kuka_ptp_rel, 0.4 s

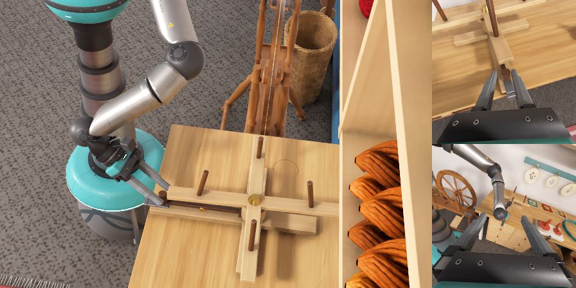R joints 56 41 -31 89 121 -88 114, 416 -67 1146, -15 91 -39, 96 23 17, 80. L joints 67 31 -104 87 -140 105 144, 425 276 835, 16 75 -64, 98 -21 0, 33. Torso joints 276. Camera 1161 493 1905, -64 -8 -76, -15 99 2

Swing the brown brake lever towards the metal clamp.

R: PTP_REL {A1 0.00, A2 0.03, A3 0.02, A4 0.13, A5 0.01, A6 0.04, A7 0.09}
L: PTP_REL {A1 3.86, A2 -0.77, A3 -4.32, A4 5.39, A5 2.04, A6 0.83, A7 2.56}
L: GRIP(56.2)
